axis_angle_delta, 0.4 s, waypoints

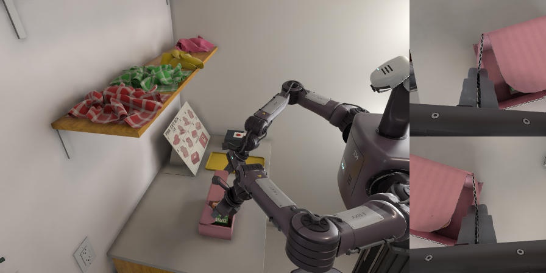R 587 -115 154, 52 12 -85, 37 -92 10, 2. L 582 115 154, 52 -10 -85, -33 -94 -10, 2. Base. Camera 433 752 911, 22 -82 -53, -97 -23 -5

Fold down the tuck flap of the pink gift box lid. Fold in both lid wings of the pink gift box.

right position: -1.5 2.3 -1.4; rotation: 0.33 -0.28 -0.90 29.5; gripper: 0.0
left position: -1.3 -2.3 -1.4; rotation: -0.32 -0.29 0.90 29.4; gripper: 0.0
base: 0.0 0.0 -0.1
